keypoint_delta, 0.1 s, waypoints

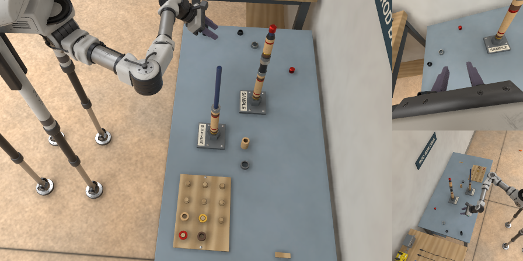R 73 1072 1058, 74 67 -1, -2 1 -100, 42. Base. Camera 1267, 0 87 49, 100 0 0

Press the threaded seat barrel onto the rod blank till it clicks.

R492504538501500498499500498 B500500500
